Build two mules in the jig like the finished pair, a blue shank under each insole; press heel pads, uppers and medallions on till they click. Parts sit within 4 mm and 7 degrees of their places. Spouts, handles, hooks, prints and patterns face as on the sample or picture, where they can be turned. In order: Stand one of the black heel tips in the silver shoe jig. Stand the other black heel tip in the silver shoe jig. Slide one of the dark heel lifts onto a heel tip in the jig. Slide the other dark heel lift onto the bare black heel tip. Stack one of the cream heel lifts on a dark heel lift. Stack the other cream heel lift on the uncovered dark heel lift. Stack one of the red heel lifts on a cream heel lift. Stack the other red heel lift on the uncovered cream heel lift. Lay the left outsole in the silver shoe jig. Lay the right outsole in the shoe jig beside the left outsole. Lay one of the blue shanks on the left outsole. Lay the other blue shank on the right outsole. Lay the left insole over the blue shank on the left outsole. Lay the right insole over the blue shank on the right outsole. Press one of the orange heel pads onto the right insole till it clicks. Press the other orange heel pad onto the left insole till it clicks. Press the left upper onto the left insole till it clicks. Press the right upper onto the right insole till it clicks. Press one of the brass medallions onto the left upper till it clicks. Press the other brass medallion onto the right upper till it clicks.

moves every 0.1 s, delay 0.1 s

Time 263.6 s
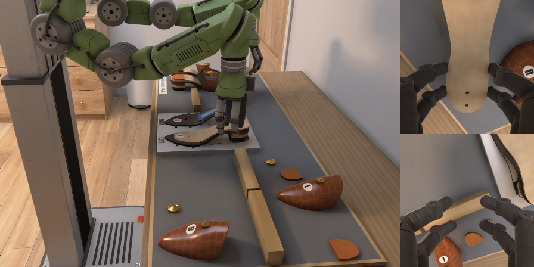C529 R520607459502600500535500594034t519474646i518524646m482524646r482477646e450573478 L541614588497600494413501549047t519532646i518469646m482466646r482534647e467562586

R471501444499523501500 L478500440502527498500
R468502446500523501500 L478500440502527498500
R465502448500522501500 L478500440502526498500e486509479
R463503451500522501500i500501500 L478500441501526498500e488509480
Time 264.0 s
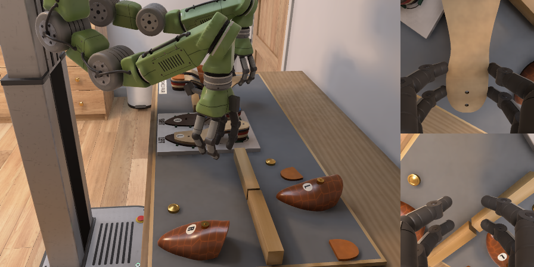C529 R509608436501600500564499577037t519473647i518526646m482527647r482473647e447573473 L533613564499600499438500578047t519532646i518469646m482466646r482534647e459565576

R464502457499520501500 L478500441501526498500
R469501465499517501500 L478501443501526497500
R478500477499511500500 L480506448500523497500
R488500488499506500500 L483511458500519498500
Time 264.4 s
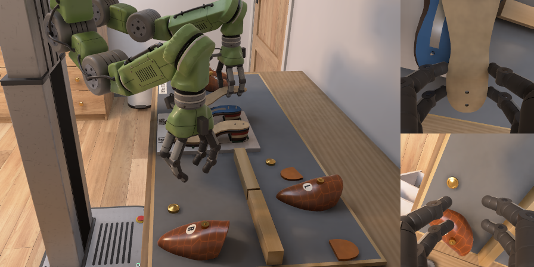C529 R495609417500600501583500556038t519473647i518527646m482527647r482473647e445574468 L525614539503600502471499596047t519532646i518469646m482466646r482534647e453568567

L489511473499513499500
L494509486499507500500
R499499502 L498505495
R498499501500500500500
